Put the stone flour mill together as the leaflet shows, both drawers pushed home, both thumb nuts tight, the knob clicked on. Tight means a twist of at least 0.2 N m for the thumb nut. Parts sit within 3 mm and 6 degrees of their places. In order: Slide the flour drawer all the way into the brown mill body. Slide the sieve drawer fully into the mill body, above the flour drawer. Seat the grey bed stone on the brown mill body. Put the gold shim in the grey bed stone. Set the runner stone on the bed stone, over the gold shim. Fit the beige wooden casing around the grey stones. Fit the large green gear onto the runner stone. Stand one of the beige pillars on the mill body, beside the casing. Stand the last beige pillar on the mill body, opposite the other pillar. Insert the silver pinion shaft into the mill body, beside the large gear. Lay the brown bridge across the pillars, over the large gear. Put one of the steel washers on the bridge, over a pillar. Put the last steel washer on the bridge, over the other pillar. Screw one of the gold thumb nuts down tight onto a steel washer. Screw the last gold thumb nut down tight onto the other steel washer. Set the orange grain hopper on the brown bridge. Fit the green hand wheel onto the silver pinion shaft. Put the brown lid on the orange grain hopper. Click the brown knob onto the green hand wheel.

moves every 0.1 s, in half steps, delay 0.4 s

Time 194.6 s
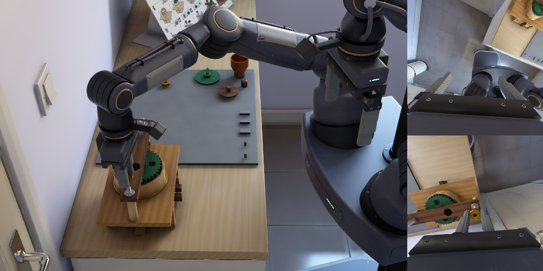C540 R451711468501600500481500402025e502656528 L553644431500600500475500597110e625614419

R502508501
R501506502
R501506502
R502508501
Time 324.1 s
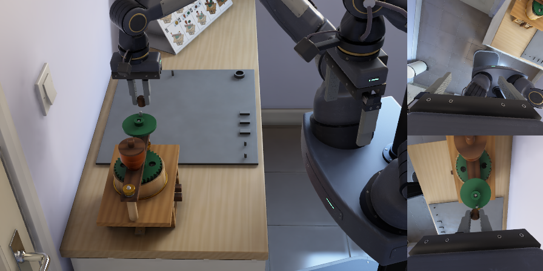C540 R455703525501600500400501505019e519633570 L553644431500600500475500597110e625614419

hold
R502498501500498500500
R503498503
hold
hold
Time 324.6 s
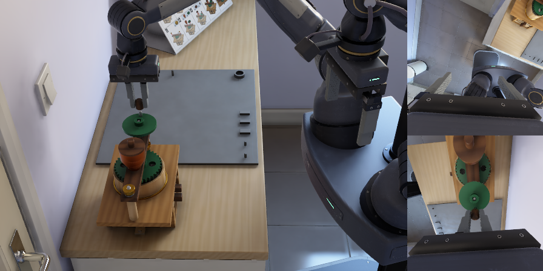C540 R454703525500600500400500504019e518634569 L553643431500600500475500597110e625614419

hold
R502502501
R502506501
R502510501
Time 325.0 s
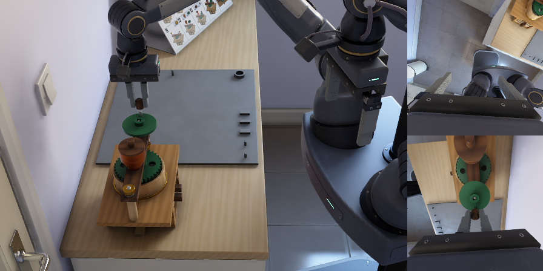C540 R454703525500600500400500503019e518634569 L553643431500600500475500597110e625614419

R500510500
R500510500
R501508502
R501508502
R502508501
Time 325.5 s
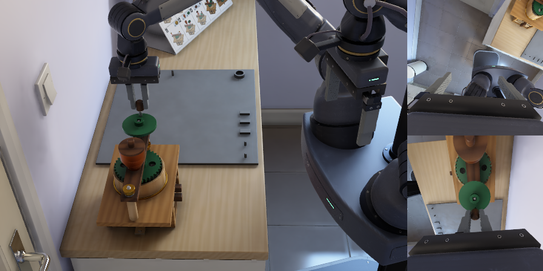C540 R454705525500600500400500503019e518635569 L553643431500600500475500597110e625614419

R502508499
R504510501
R504510501498500499500
R501510502496500501500e496510513
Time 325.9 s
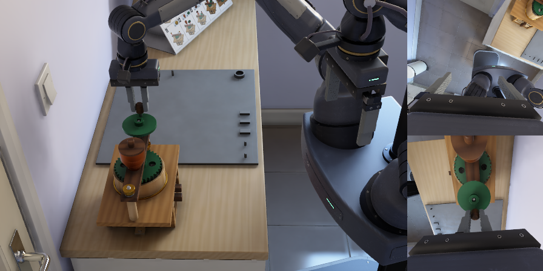C540 R454707525500600500400500503019e517635570 L553643431500600500475500597110e625614419

R502508501489500501500
R501506502485500500500
R501504502485500500500
R502506501
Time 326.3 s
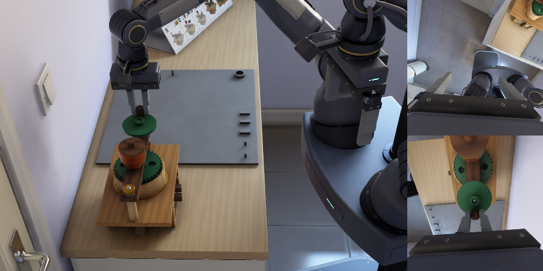C540 R454709525500600499400500503019e517636570 L553643431500600500475500597110e625614419

R502508501496500501500
R504512501
R504514501
R502500501500500500500
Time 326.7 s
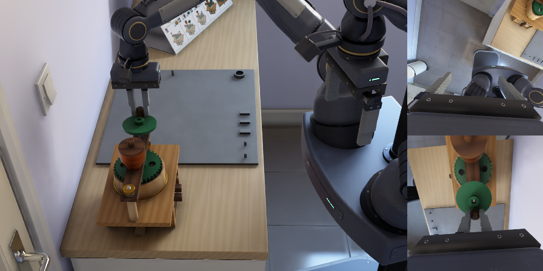C540 R454710525500600490400500503019e517637574 L553643431500600500475500597110e625614419

R502498501
hold
hold
hold
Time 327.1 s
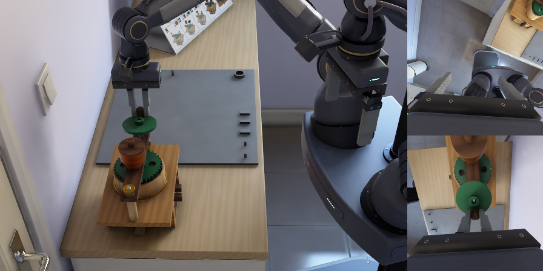C540 R454711525499599489400500503019e518637575 L553644431500600500475500597110e625614419

hold
R502500501500500500510
R502500499501500498509
hold
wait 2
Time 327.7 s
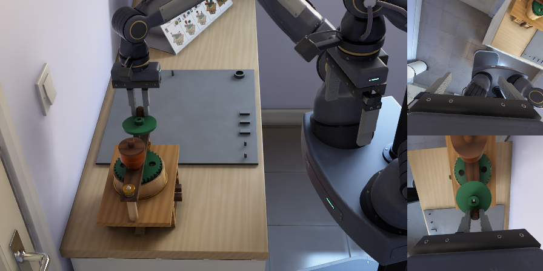C540 R454710525499599489400500503019e518637575 L553643431500600500475500597110e625614419

R504488501504500501500
R504474501510500501500
R502464501513500500500
R502462501515500500500
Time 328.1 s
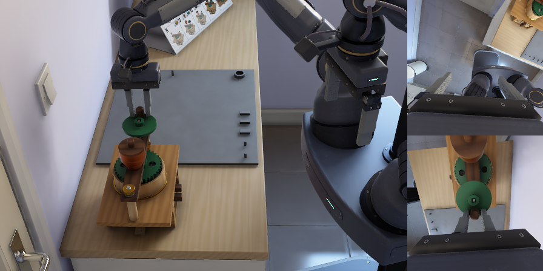C540 R454711525500599489400501503028e517637575 L553643431500600500475500597110e625614419

R501472502510500501500
hold
R502496501
R502498501500500500478
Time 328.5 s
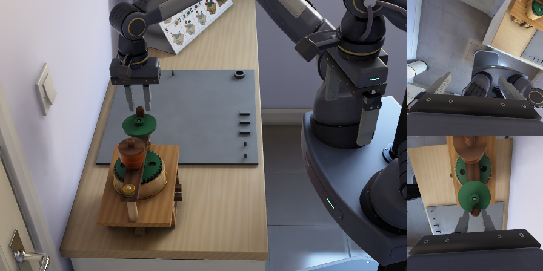C540 R454707525500600494400500503028e518636572 L553643431500600500475500597110e625614419

hold
hold
hold
hold
hold
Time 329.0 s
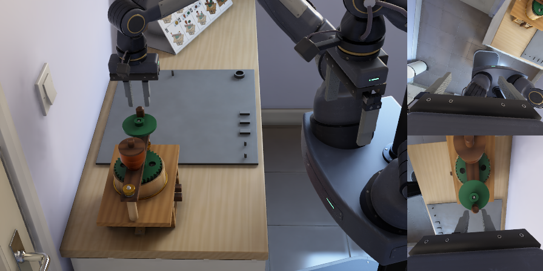C540 R454703525500600499400500503028e518635570 L553643431500600500475500597110e625614419

hold
hold
R502500501
R502504501
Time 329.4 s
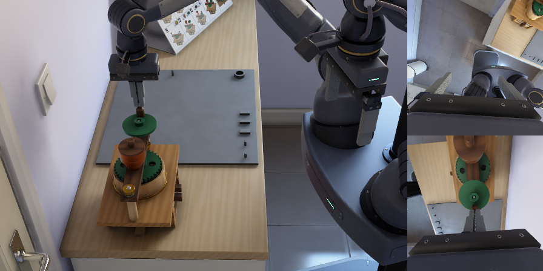C540 R454703526500600499400500503002e518635570 L553643431500600500475500597110e625614419

R502508501
R502510501502500501500
R502510499
R502510499
R502508501
R502510501
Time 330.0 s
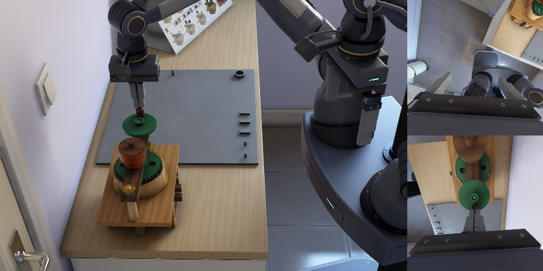C540 R454704526500600499400500503002e518635571 L553643431500600500475500597110e625614419

R502512501
R502516501
R502518501
R502520501
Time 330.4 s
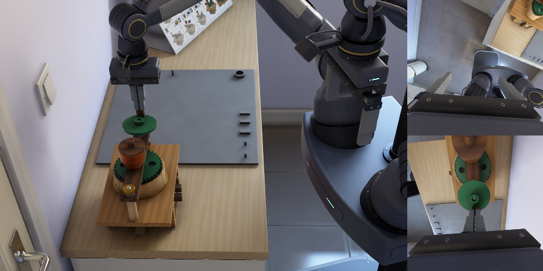C540 R454706525500600500400500503002e517635570 L553643431500600500475500597110e625614419

R502524499
R502526499
R502530499
R502532499
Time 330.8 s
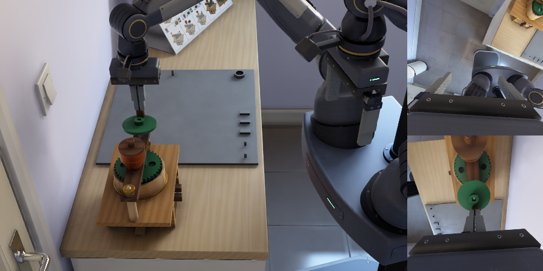C540 R454706526499600499400499504002e517635570 L553643431500600500475500597110e625614419

R502536499
R502538499
R498500499500500500500
R501500498501500498500
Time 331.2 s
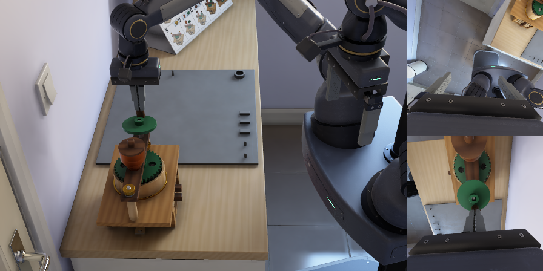C540 R454706526499600499400499504002e517635570 L554643432500600500475500597110e625614419

R501502498
hold
hold
hold
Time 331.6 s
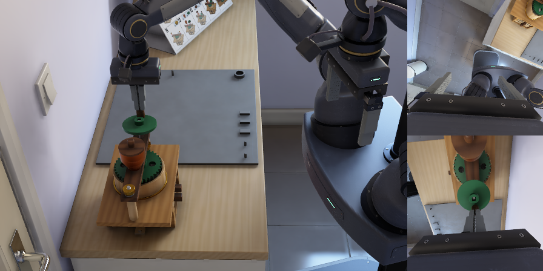C540 R454706526498600499400498504002e518635571 L553644431500600500475500597110e625614419

R505494497499498498500
R505486497499498496528
R503486497501500498500
hold
hold
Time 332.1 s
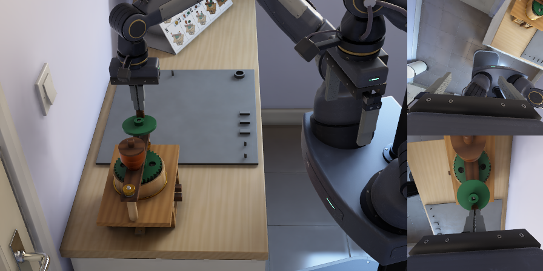C540 R454706526499600500400499504002e518635570 L553643431500600500475500597110e625614419

hold
hold
hold
hold
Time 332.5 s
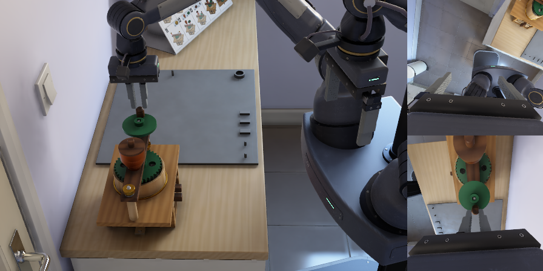C540 R454704525501600500400501503023e517635569 L553643431500600500475500597110e625614419

R502512501
R500526500
R502532501 L502500501
R502526499
R502514501
R502504501
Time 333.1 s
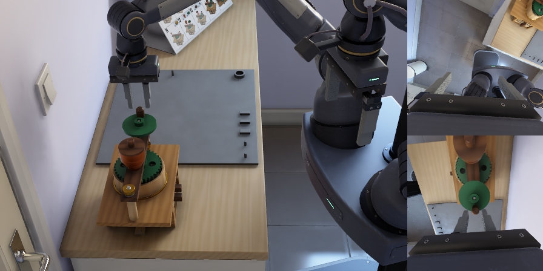C540 R454705525501600500400501503030e517635570 L553643431500600500475500597110e625614419

hold
R502498501500500500470
hold
hold
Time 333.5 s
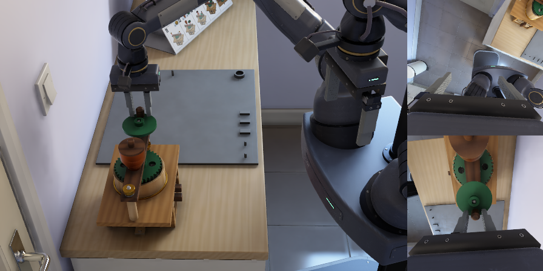C540 R454710525501600500400501503030e516636570 L553644431500600500475500597110e625614419

hold
hold
hold
hold
hold
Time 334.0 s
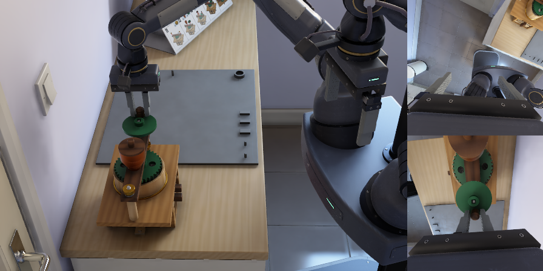C540 R454710525501600500400501503020e516637570 L553644431500600500475500597110e625614419

hold
R502494501
R502492501
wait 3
R502502501
R502506501498500499510
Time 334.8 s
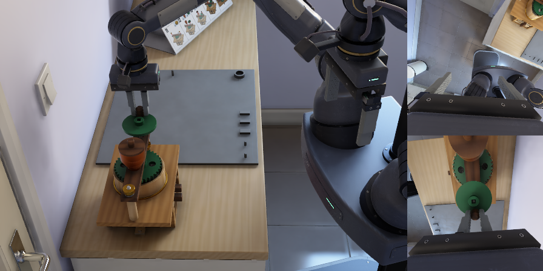C540 R454710525501600500400501503019e516636570 L553644431500600500475500597110e625614419

R502504501498500499509
hold
hold
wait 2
R502496501
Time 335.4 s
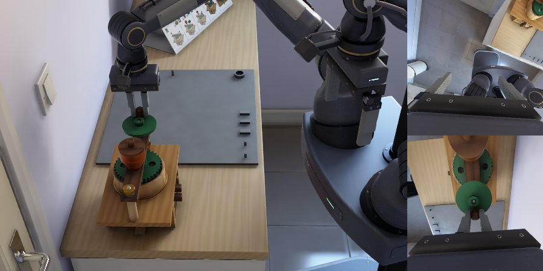C540 R454710525501600499400501503019e516637570 L553644431500600500475500597110e625614419

R502480501
R504462501
R511446503499502502500
R521440508500506500540
R537444515500518500540
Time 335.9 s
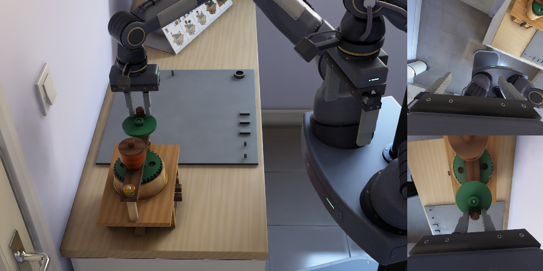C540 R454710525501600499400501503028e516637570 L553644431500600500475500597110e625614419

R552454522500530500540
R563464527502536501540
R567468528502536501540
R569468529500536500540
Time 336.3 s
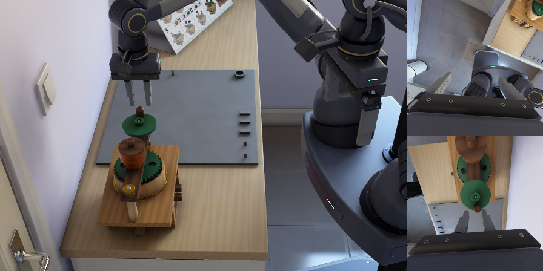C540 R455703525500600499400501504028e520633570 L553644431500600500475500597110e625614419

R568468531500536500533
R568468531500536500500
R569470529501536498500
R562474525501532498500
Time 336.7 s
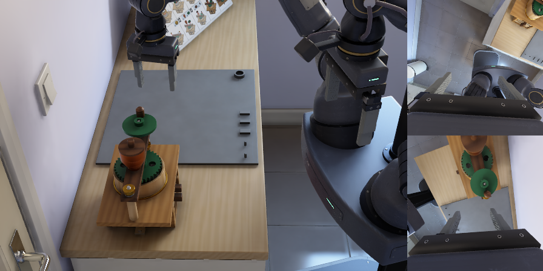C540 R467693531500600500404500528077e532624574 L553644431500600500475500597110e625614419

R551478519500526500500
R530486511500514500500
hold
hold
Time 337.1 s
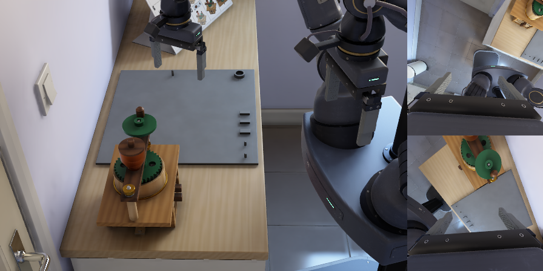C540 R480687537499600499414500551110e548616576 L553644431500600500475500597110e625614419

hold
hold
hold
hold
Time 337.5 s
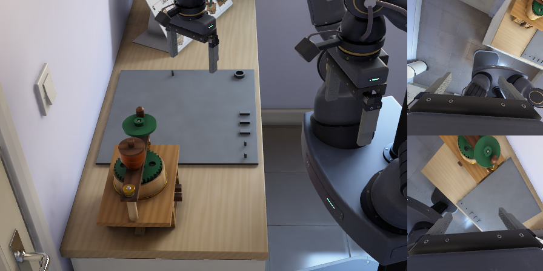C540 R487684539499600500421500561110e556614576 L553644431500600500475500597110e625614419

hold
hold
hold
hold
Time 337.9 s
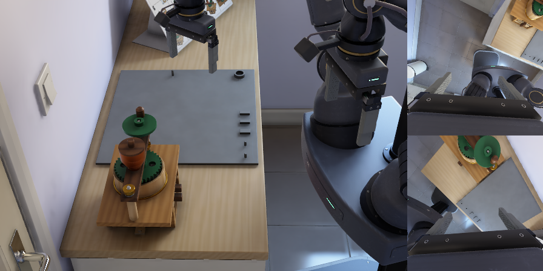C540 R487684539500600500421500561110e556614576 L553644431500600500475500597110e625614419

hold
hold
hold
hold
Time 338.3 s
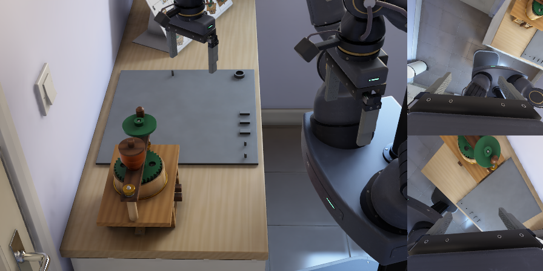C540 R487684539500600500421500561110e556614576 L553644431500600500475500597110e625614419

done
